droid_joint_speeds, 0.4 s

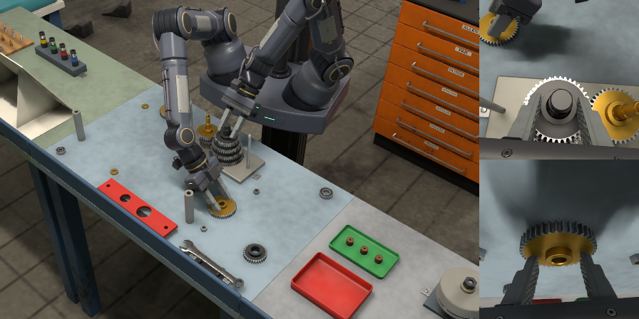R joints -14 65 -1 77 31 34 82, 556 81 30, 5 61 -79, -100 8 0, 45. L joints -39 37 8 138 -115 39 -44, 358 -3 112, 60 -16 -78, -25 -97 0, 39. Torso joints 576. Base. Camera 1572 600 1246, -67 -31 -68, -44 90 3

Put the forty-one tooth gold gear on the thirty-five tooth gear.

[0.00, 0.00, 0.00, 0.00, 0.00, 0.00, 0.00, 0.95, 0.00, 0.00, 0.00, 0.00, 0.00, 0.00, 0.00, 0.54, 0.000, 0.000, 0.000, 0.000]
